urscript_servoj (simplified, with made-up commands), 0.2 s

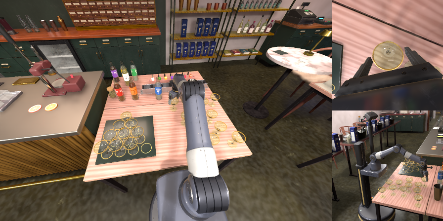R joints 3 70 37 6 67 -43, 728 -10 107, 10 9 -99, 62 -79 -1, 95. Torso joints 545. Base. Head -7 48. Camera 21 144 777, 66 -8 -74, -12 -99 0
servoj([0.0474, 1.2260, 0.6521, 0.1024, 1.1643, -0.7502])
rq_move(34)
set_torso([0.545])
set_base([0.000, 0.000, 0.0000])
set_head([-0.1227, 0.8369])

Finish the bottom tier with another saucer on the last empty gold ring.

servoj([0.0479, 1.2282, 0.6675, 0.1024, 1.1387, -0.7532])
rq_move(41)
set_base([0.000, 0.000, -0.0001])
